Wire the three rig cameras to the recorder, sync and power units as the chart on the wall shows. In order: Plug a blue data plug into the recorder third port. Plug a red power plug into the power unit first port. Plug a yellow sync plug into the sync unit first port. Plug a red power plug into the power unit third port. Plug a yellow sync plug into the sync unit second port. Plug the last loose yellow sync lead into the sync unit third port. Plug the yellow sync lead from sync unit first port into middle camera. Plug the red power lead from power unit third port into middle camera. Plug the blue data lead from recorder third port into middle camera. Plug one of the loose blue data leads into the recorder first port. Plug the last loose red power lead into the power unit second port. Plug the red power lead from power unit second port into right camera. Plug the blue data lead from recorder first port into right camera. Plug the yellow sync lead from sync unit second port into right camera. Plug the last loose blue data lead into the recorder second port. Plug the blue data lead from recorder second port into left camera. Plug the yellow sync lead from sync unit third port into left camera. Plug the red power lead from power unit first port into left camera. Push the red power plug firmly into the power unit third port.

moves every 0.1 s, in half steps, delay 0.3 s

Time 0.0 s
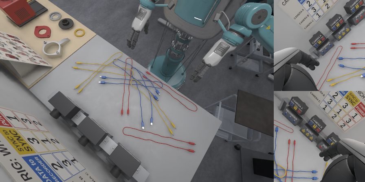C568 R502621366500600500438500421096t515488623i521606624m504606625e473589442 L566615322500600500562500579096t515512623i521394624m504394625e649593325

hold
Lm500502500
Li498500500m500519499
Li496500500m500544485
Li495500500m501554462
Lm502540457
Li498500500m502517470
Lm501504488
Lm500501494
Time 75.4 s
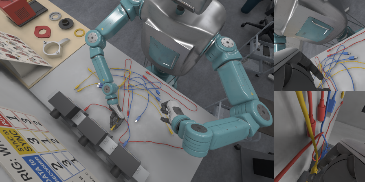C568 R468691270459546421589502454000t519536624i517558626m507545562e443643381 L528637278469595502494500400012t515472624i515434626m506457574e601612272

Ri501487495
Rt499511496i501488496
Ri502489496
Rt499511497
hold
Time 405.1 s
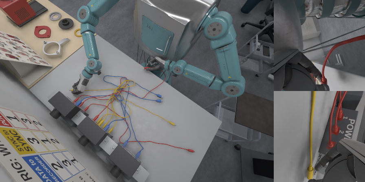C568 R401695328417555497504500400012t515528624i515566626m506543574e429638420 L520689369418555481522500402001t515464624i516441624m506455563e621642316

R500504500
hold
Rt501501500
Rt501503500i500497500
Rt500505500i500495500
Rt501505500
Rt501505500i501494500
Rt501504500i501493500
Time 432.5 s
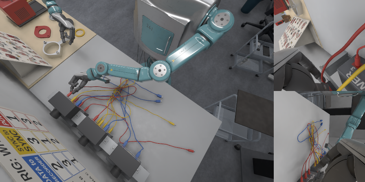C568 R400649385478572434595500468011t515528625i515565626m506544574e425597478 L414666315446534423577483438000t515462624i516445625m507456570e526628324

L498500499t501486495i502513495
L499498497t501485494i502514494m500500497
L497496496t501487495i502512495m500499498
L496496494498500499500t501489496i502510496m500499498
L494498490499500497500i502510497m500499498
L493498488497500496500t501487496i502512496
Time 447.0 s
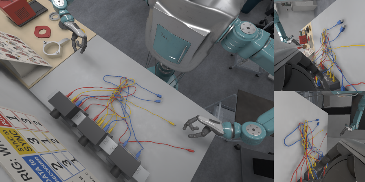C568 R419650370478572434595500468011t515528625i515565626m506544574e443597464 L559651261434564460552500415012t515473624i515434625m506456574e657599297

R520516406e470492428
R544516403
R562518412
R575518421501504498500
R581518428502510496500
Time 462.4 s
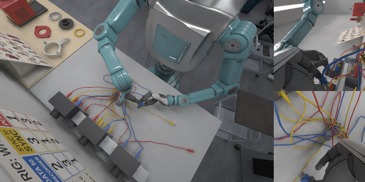C568 R499666301566569470444571543014t515526624i516568625m507543574e460624373 L508673300417542462555571456001t515464624i516441625m507455563e630663324

R473488511475444497500 L491524421478500472500
R472486513471442500500 L487526414471500462500
R472488513471442502500 L484530408467500458500
R473490514471442502500 L477534405465500457500e454412392
R475490515470442503500 L472536409467500458500
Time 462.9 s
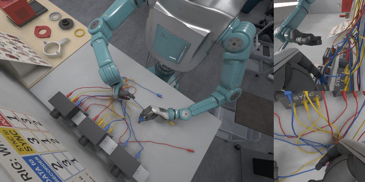C568 R491661304576563488436577504014t515526624i516568625m507543574e453623379 L509679278422547458563558449001t515464624i516441625m507455563e626658311

R474490517469444505500 L471532417471498459500
R474490517470444508500 L471530431476498467500
R476492517469444510500e480494528 L474522448482500478500
R476492517468444511500 L479516470491502487500
R477490520467446513500 L489508486
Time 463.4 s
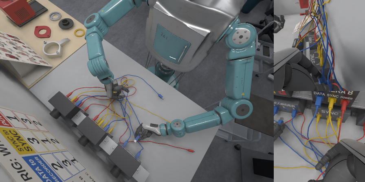C568 R484658309575566511446569451014t515526624i516568625m507543574e448623387 L503688254443558442577514438001t515464624i516441625m507455563e612637286

R477492520467446513500
R478492523466446515500
R478494523465448517500
R478494523466448519500
R478494523466448519500
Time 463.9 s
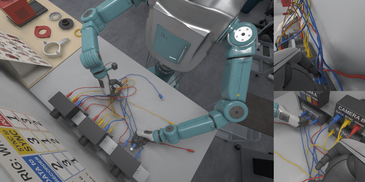C568 R477657315557579524475544413014t515526624i516568625m507543574e443623395 L499692246449559437578500437001t515464624i516441625m507455563e603634283

R479496525466450521500
R481496526465452523500
R479496525464452525500
R478498527466452526500
R479498530465454528500
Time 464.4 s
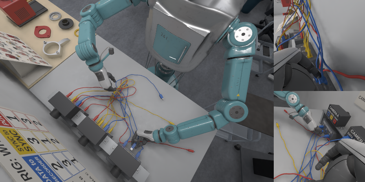C568 R471656320534592519512516402014t515526624i516568625m507543574e440624405 L499692246449559437578500437001t515464624i516441625m507455563e603634283

R479500530464454529500
R480500528464456529500
R480502528463458531500e497494558
R477502529462458533500
R478504532462458533500
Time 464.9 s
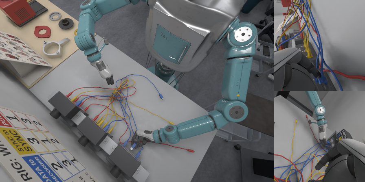C568 R464655327504600492555491417014t515526624i516568625m507543574e438625419 L499692246449559437578500437001t515464624i516441625m507455563e603634283

R477504529462462533500
R478506527464464534500
R481504526468468534500
R482504525473474529500
R476504528480482519500
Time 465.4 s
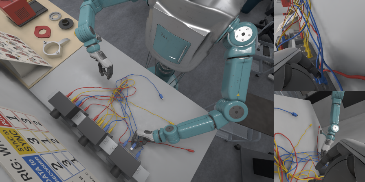C568 R457655334485589456585489448014t515526624i516568625m507543574e438624435 L499692246449559437578500437001t515464624i516441625m507455563e603634283

R474504527489490510500
R483502516496496505500
hold
hold
hold
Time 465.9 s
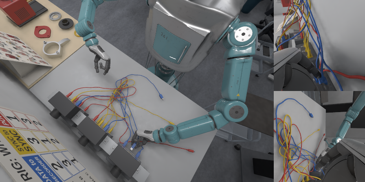C568 R451656340478573435595499468014t515526624i516568625m507543574e440621448 L499692246449559437578500437001t515464624i516441625m507455563e603634283

L498500495502500501500
L496502489506500501500
L495502491
L493500492
L493500492498502499500
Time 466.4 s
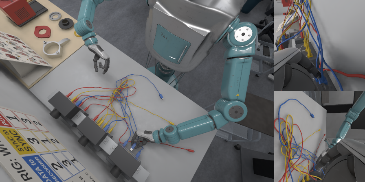C568 R451656341478572434595500468014t515526624i516568625m507543574e440620448 L499692245449559438578501437001t515464624i516441625m507455563e603635283

L494500493
L496500494498502499500
hold
hold
hold
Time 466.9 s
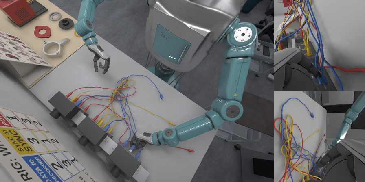C568 R451656341478572434595500468014t515526624i516568625m507543574e440621448 L498692244449560439577501436001t515464624i516441625m507455563e600637285

hold
L495498491495502496500
L493496488494506493500
R498502499 L494496488495504496500
hold
L497498492498500499500
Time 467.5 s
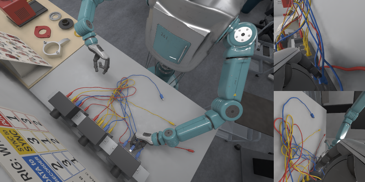C568 R451656341478572434595500468014t515526624i516568625m507543574e440621448 L497692243449560439576500435001t516464624i516441625m507455563e599636284

hold
hold
L494498490495500496500
L491498487494502495500
L492496485495502496500t504463480i508537478
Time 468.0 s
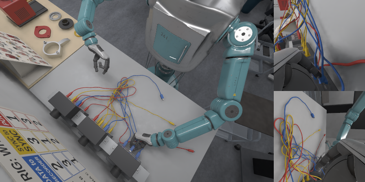C568 R451656341478572434595500468014t515526624i516568625m507543574e440621448 L497692243449561439575496434001t516464624i516441625m507455563e598636284

L493496486496500498500
hold
L494498488
hold
hold
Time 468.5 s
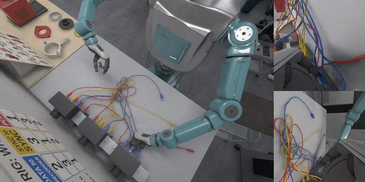C568 R451656341478572434595500468014t515526624i516568625m507543574e440621448 L497692242450561439573492432001t518464624i516441625m507455563e597634283

L493498486497502496500
L491496482494504495500
L492496485494502495500t502463481
hold
hold
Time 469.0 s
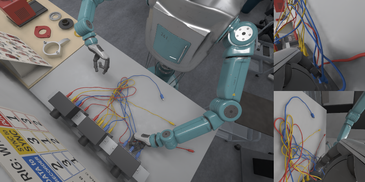C568 R451656341478572434595500468014t515526624i516568625m507543574e440621448 L496692242450561439573491432001t518464624i516441625m507455563e596634283

hold
L496498489501494507500t500463480i508537477
L500498496506490512500
L500498500507488512500
L501498503508488511500
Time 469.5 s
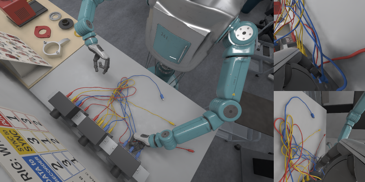C568 R451656341478572434595500468014t515526624i516568625m507543574e440621448 L496692242451561438571487431001t519464624i516441625m507455563e595633283

L501498503
hold
L501498503499500502500
hold
hold
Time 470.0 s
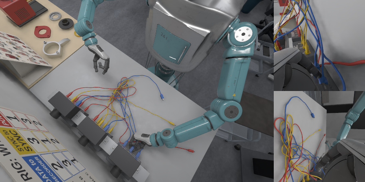C568 R450656341478572434595500468014t515526624i516568625m507543574e440621448 L496692242451561438577497437001t516464624i516441625m507455563e598635284

R525502499 L500498500t502471487i506530485
R551506495500498500500t500505499i500495499 Lt500490497i502511496
R578512490497490501500t500501500i500499500 L500498500t500501500i500499500
R593514486494484499500t500506499i500494499 Li500499500
R602518486494480499500t500498500i500501500 Lt500501500i500499500
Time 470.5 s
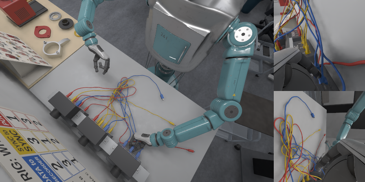C568 R452656340478572434595500468014t515526624i516568625m507543574e440621448 L496692242450560437577498437001t515464624i516441625m507455563e598635284

R602518486493478501500e506534468 L502498501t500501500i500498500
R603520484491478500500t500497501e509538462 L514486513t500506499i500495499m500500502e521472483
R603522484492478498500 L529472527t499508499i499493499e543444470
R600522485494478499500 L553462534t499505500i499496500m500501507e566432469
R595522485494480499500 L568456539m500500506e584452487
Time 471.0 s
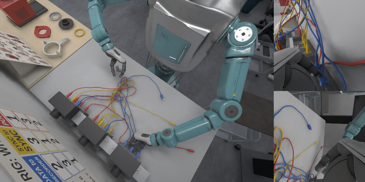C568 R474659337486570430598499480009t515529624i516564625m507544574e442628442 L496692242450560437577498437005t516467625i516439626m507455563e598635284

R595524485494480499500 L580456538502498501500e599482507
R598528485493478501500 L587458530500492500500t500499500i500501500m499500502e604500523
R594532483493478501500 L589464522500482500500m499500502e602516537
R590532483494480499500 L588468515500472500500m500500502e594526549
R590536483494480499500 L591472510497466501500m500500502e586520552
